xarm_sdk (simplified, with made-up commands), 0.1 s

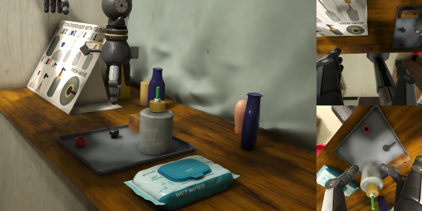R 474 -98 161, 2 2 -100, 52 86 3, 51, tips 0 -35 145, 23 103 129, 0 34 146, -23 101 131. L 419 246 374, 0 0 -100, 0 -100 0, 126, tips 0 76 145, 23 -74 147, 0 -74 147, -23 -74 147. Base. Camera 93 -951 389, 50 83 -26, 86 -51 5
right.set_servo_cartesian([474.4, -97.8, 160.8, 178.5, 0.3, 149.0])
right.set_gripper_position(342)
right.move_thumb(0.0, -34.8, 144.9)
right.move_index(23.0, 102.6, 129.2)
right.move_middle(0.0, 33.6, 146.2)
right.move_ring(-23.0, 101.0, 130.7)
left.set_servo_cartesian([419.0, 245.8, 373.7, 179.9, 0.1, 0.0])
left.set_gripper_position(850)
left.move_thumb(0.0, 75.7, 144.9)
left.move_index(23.0, -74.1, 146.5)
left.move_middle(0.0, -74.1, 146.5)
left.move_ring(-23.0, -74.1, 146.5)
base.move(0.0, 0.0, 0.0)

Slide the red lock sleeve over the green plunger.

right.set_servo_cartesian([440.7, -77.4, 143.1, 178.0, -0.2, 157.5])
right.set_gripper_position(346)
right.move_thumb(0.0, -34.8, 145.0)
right.move_index(23.0, 102.0, 129.5)
right.move_middle(0.0, 34.2, 146.3)
right.move_ring(-23.0, 103.2, 128.5)
left.set_servo_cartesian([419.1, 245.9, 373.5, 180.0, 0.1, 0.0])
base.move(0.0, -0.1, 0.0)
